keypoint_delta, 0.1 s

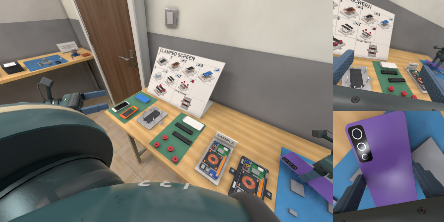R 537 463 156, 1 100 0, 93 -1 36, 79. L -234 264 345, 89 7 45, 46 -17 -87, 110. Base. Camera 513, 0 68 73, 100 0 0

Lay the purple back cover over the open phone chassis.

R466500499499500516499500482 L500500500 B500500500
